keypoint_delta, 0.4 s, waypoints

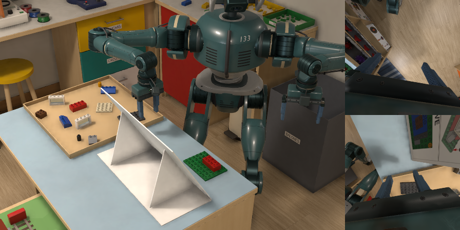R -93 988 1509, 0 100 -1, -81 0 -58, 55. L 445 947 1403, 0 100 0, 98 0 -18, 110. Base. Camera 1079, 0 55 83, 100 0 0

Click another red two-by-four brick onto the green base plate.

R370497578504501506493501497 L500500500500500500500500500 B500500500
